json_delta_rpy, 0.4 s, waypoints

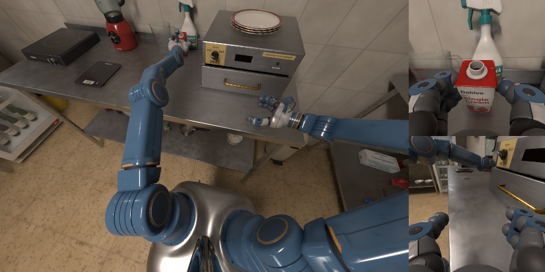R 457 -98 88, 33 92 -21, 94 -34 0, 85, tips 0 -55 116, 15 53 117, -15 53 117. L 857 361 115, 98 20 -4, 20 -98 -3, 47, tips 0 37 116, 15 -34 117, -16 -32 117. Camera 47 17 494, 51 13 -85, 25 -97 0

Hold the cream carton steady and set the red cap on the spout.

{"right": {"position": {"x": -0.3, "y": -0.1, "z": 0.2}, "grip": 0.75, "thumb": {"thumb_x": 0.0, "thumb_y": -1.1, "thumb_z": -0.3}, "index": {"index_x": 0.0, "index_y": 0.4, "index_z": 0.0}, "middle": {"middle_x": 0.0, "middle_y": 0.4, "middle_z": 0.0}}, "left": {"position": {"x": -3.4, "y": -0.6, "z": 2.3}, "rotation": {"roll": -0.4, "pitch": 1.3, "yaw": 0.0}, "grip": 0.29, "thumb": {"thumb_x": 0.0, "thumb_y": -9.1, "thumb_z": -2.5}, "index": {"index_x": -0.8, "index_y": 9.5, "index_z": -2.9}, "middle": {"middle_x": 1.4, "middle_y": 4.9, "middle_z": -0.9}}}
